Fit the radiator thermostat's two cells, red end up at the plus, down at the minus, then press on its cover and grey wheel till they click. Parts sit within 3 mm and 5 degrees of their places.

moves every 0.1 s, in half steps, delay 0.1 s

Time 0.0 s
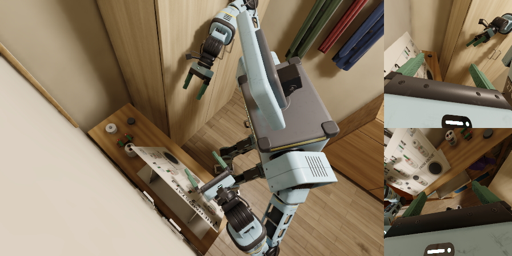C560 R508664391461573444451535580110e569612487 L518659309446507584584497554110e586716238

hold
L508488488
L520468470
L530450454
L534442446
L530448452
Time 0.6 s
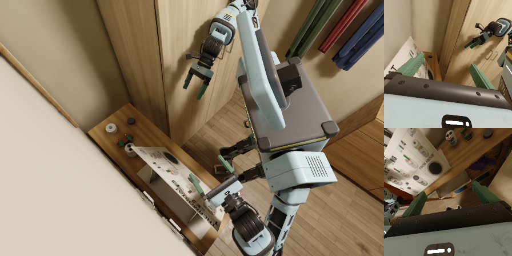C560 R508664391461573444451535580110e569612487 L523651302446508584584497554110e587713234

L524462464
L514476478
hold
hold
hold
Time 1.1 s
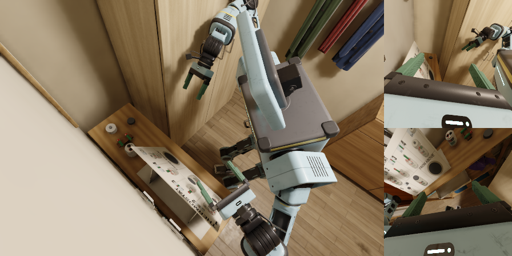C560 R508664391461573444451535580110e569612487 L527643295446508584584497554110e587708230

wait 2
B499505504
B497512511
B495519519
B494525525
B493529528
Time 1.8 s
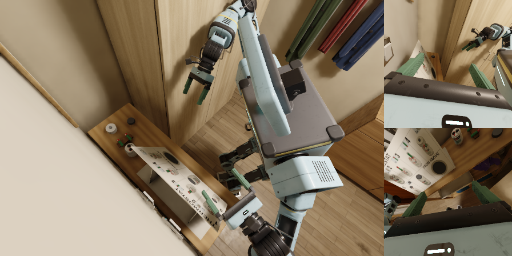C560 R509664382464573442448535578110e567612481 L532643286443508582582497558110e593708225

B492531530
B491531531
B492530530
B493526526
B495521520
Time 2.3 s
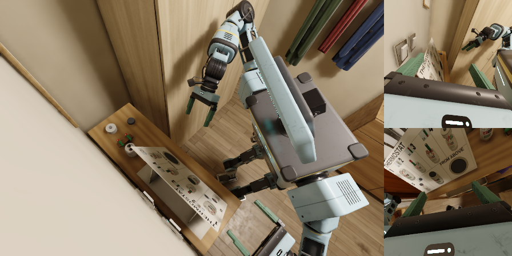C560 R514664353470573439439535571110e560612460 L548643261434508575575497567110e615708208

B497514514
B498507507
hold
hold
hold
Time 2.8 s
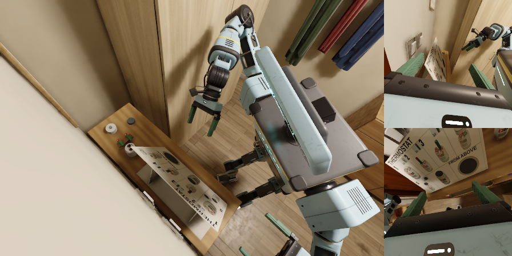C560 R516664345473573438437535569110e558612450 L553643254431508572572497569110e625708201

hold
hold
hold
hold
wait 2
R497498506500502500500
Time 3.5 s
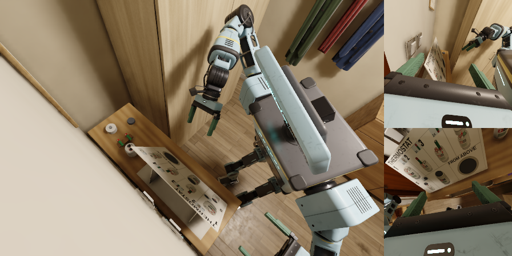C560 R516664345473573438437535569110e558612451 L553643254431508572572497569110e625708201

R490498512498506500500
R484496521498510500500
R481494527498514500500
R477494534496516499500
R474494540494518499500
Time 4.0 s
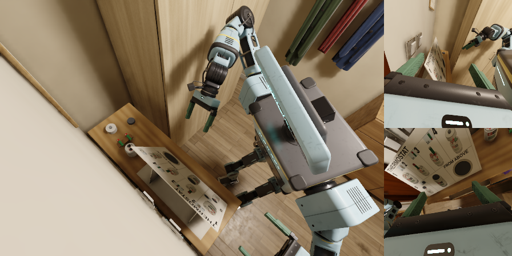C560 R512663350467572439443537574110e560615454 L553643254431508572572497569110e625708201

R471496546494522499500
R469498549494524499500
R469500549492526497500e519542530
R469504549491526494500e515546527
R470508549489526494500e512554525
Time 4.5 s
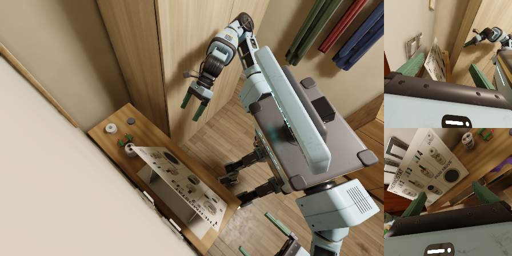C560 R505663362457569442459542581110e565626462 L553644254431508572572497569110e625708201

R471512546487526494500e508562524
R470514539487526492500e497564518
R472518531489524492500e489568514
R474522522489522492500e482566507
R475524512488520490500e475566502
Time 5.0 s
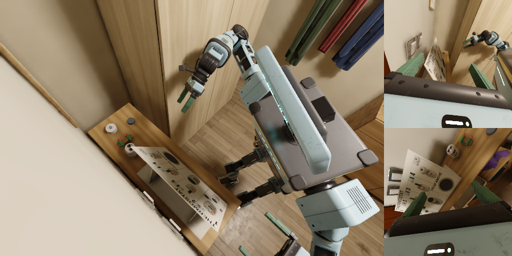C560 R496667374448566446485555582110e565644468 L553644254431508572572497569110e625708202

R477524502490518490500e468560496
R477522492491516492500e459558490
R477522483493514493500e452554483
R478518476493512493500e449546476
R482514468495510495500e448536472
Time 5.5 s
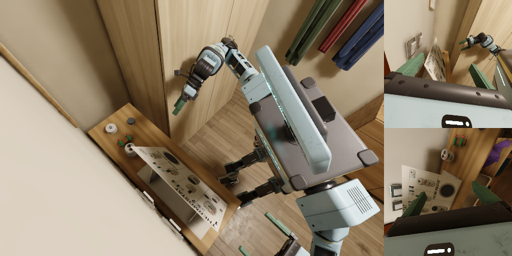C560 R490673373446566448502563578110e556660466 L553643254431508572572497569110e625708202

R484512465499510496500e447528470
R487506463500508498500e449518468
R487504463500508498500e453510469
R489504463500508500500e455506467
R490500466502506502500e459502468
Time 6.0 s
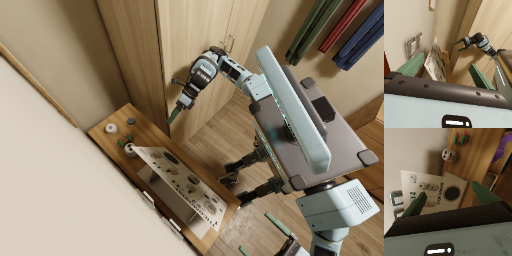C560 R486676364444567452510564576110e542667457 L553644254431508572572497569110e625708202

R494498468502504502500e465500471
R493494470502504502500e468494474
R495496475504504503500e472492476
R495496481e479492480
R499496486502502502500e486494487
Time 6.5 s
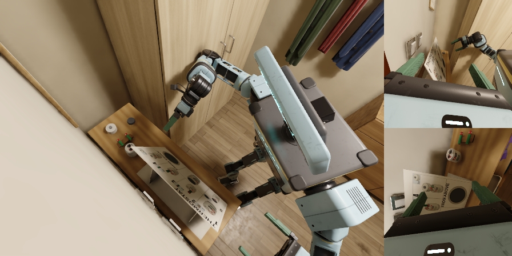C560 R484675355440567456513562577110e532666449 L553643254431508572572497569110e625708201

R500496490
hold
hold
hold
Re497514495
Re492530486
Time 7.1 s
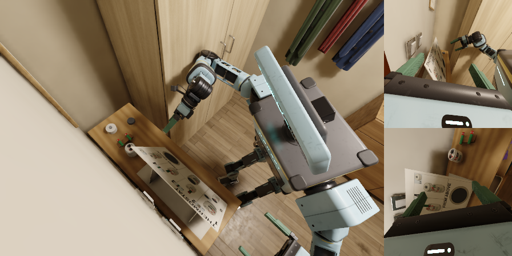C560 R483674353439567457513562577110e530665447 L553644254431508572572497569110e625708201

Re490542480
Re490546478
R498500500e490548476
Re489550472
R498500500500502502500e490552468
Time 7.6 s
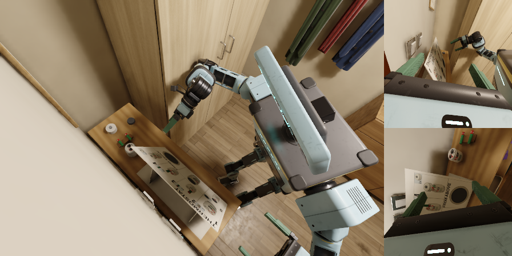C560 R483674353439567457513562578110e528676442 L553644254431508572572497569110e625708202

Re491554462
R500500502e492554458
R500500502e493554452
Re492554446
Re495536458
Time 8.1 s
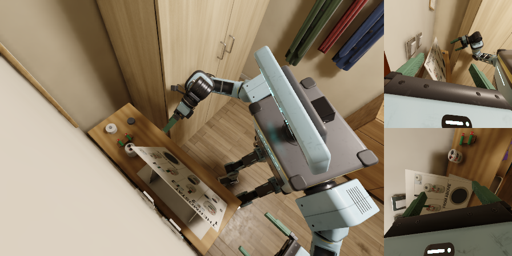C560 R483674353439566457513562577110e525691432 L553644254431508572572497569110e625708201

hold
hold
hold
hold
R476516508501504492460e503488517
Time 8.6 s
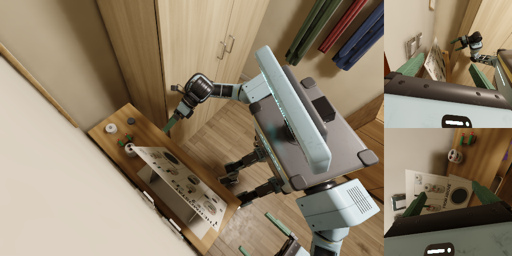C560 R483674353439566457513562577110e525696426 L553644254431508572572497569110e625708202

R450536515501510486460e506486523
R427550523500514480460
R414560527501516474460
R407566528501518472460
R405568529503518472463
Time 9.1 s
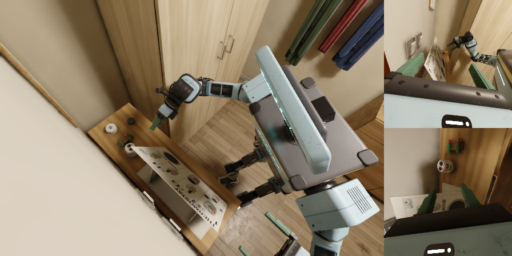C560 R466687358448577464532557576053e525694428 L553643254431508572572497569110e625708202

R403568531503518474500
R403566529501518474500
R407564528501518474500
R414560527502516476500
R425554523502514480500
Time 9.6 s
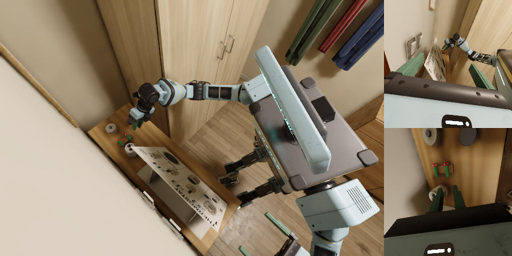C560 R440705366465590473558543569023e519692419 L553643254431508572572497569110e625708201

R432550518501514482500
R445544512503510486500
R465536504501506492500
R480526498
R490512498
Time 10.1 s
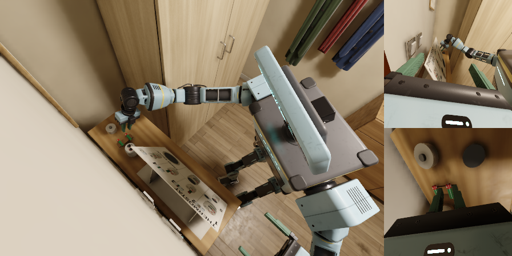C560 R426718370475594477570534563023e512684405 L553644254431508572572497569110e625708201

R496504499
R500500500500500500500
R500500498
hold
hold
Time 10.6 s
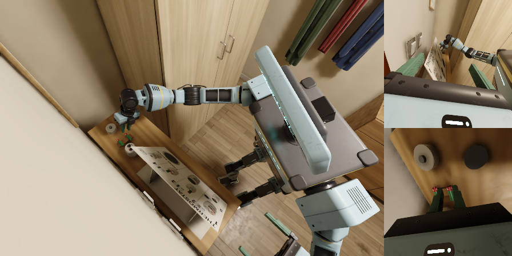C560 R426719370475594477569534563023e512683403 L553643254431508572572497569110e625708202

hold
R498512498500498498500
R495526495500496498500
R493530493500496498500
R495526493500496498500
R497518493
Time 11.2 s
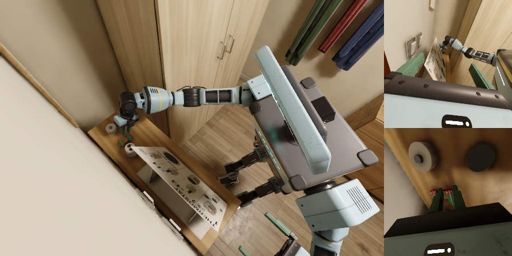C560 R425724369477594477568533565023e511683401 L553644254431508572572497569110e625708202

R496510497
R496506499
hold
hold
R500500500500500500477
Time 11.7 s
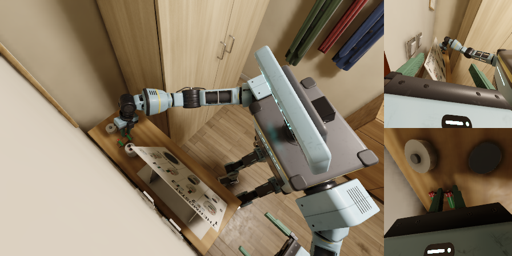C560 R424726368478595476568532566023e511683399 L553644254431508572572497569110e625708202

hold
hold
hold
hold
hold
R502474498498504500500
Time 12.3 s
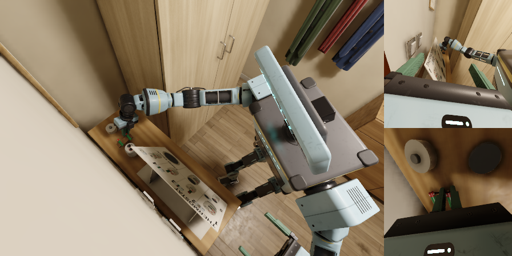C560 R424726368478595477568532566012e511683399 L553643254431508572572497569110e625708202

R505452497494510497500
R507448493490522490500
R512458488483532483500
R515458483476544477500
R518454481470552474500
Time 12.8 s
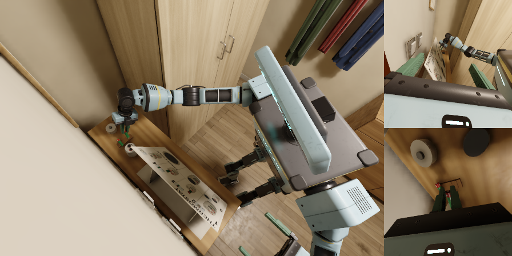C560 R426715366481594471583531547012e510680399 L553644254431508572572497569110e625708202

R518454479469556470500
R518456479469556468500
R517458477470554466500
R517464477470554464500
R515466476470552462500
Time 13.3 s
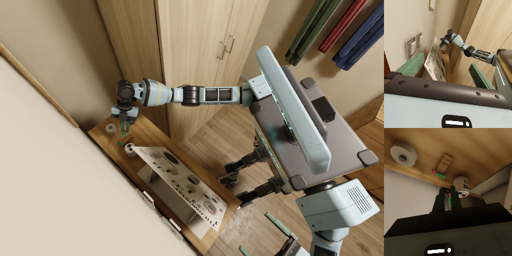C560 R431703359488588453599509491012e510679399 L553644254431508572572497569110e625708202

R514466478471552460500
R512468478471550458500
R512472478471548458500
R512476478472548456500
R510478477472546452500
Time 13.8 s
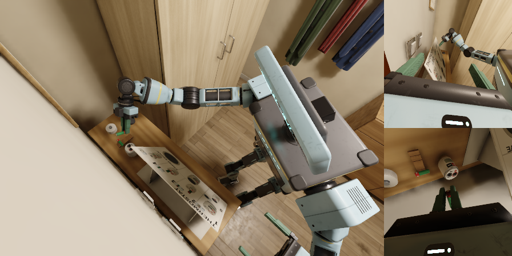C560 R435694353493576436578465449012e510680397 L553644254431508572572497569110e625708202

R510478477471542450500
R510480477471542448500
R512484482473540446500
R512486482473538446500
R512488482474534444500
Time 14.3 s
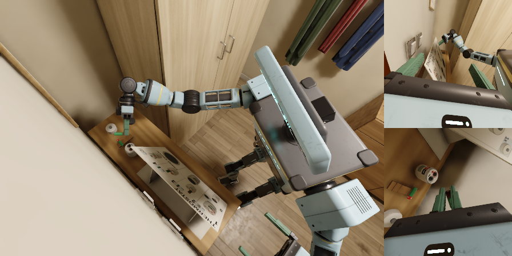C560 R438689347497560420526423441012e511683394 L553643254431508572572497569110e625708202

R509490483474532442500
R511492486474532440500
R510496488474530440500
R512498490474526440500
R512500492475524438500
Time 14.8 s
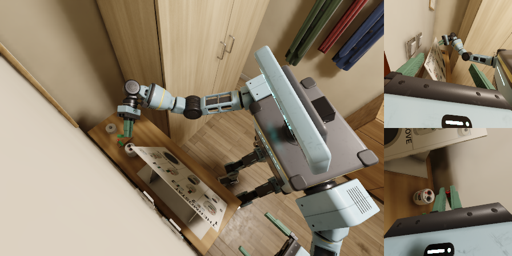C560 R440687343499541409463415463012e513690390 L553643254431508572572497569110e625708202

R513502494475522436500
R513504496475520436500
R514508501476518434500
R516512503476516434500
R517514505475514436500
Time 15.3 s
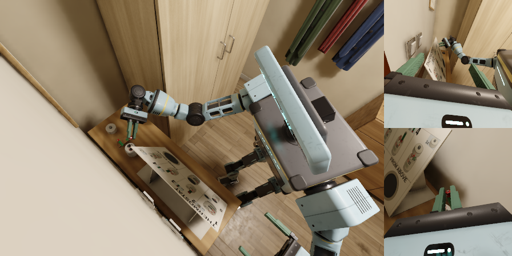C560 R444688342498519402414449491012e517699386 L553644254431508572572497569110e625708202

R517516507477512439500
R515516507480508445500
R511516506484506456500
R502520500489504472500
R493520495492502486500
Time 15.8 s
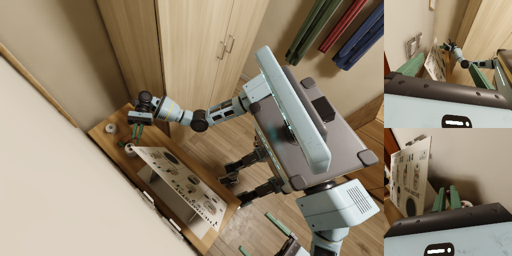C560 R448692344495503400400496505012e524709382 L553643254431508572572497569110e625708202

R493514495497502495500
R496506497
hold
R500500500
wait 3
R493502495500500498500
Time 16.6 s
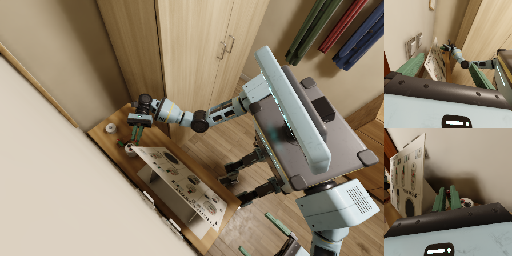C560 R447695343494501400400500506012e524709382 L553644254431508572572497569110e625708202

R484502489
R478504486500498498500
R476504485
R476504485
R480502486500500498500
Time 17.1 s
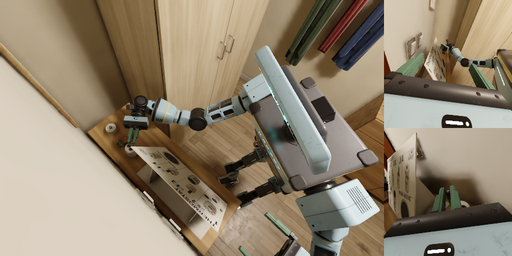C560 R442696340495501400400502505012e521705382 L553644254431508572572497569110e625708202

R484502489
R489502492
R495504495
R498504500
R500506500
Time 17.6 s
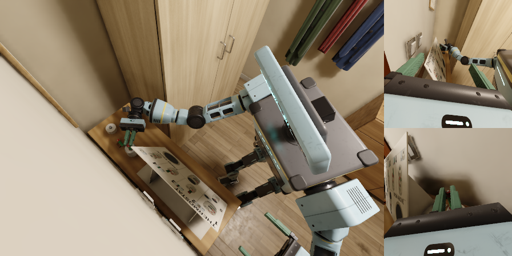C560 R439696337495501400400503505012e518700382 L553644254431508572572497569110e625708202

R500508500
R500508500
R500508502
R500506500
R500504500
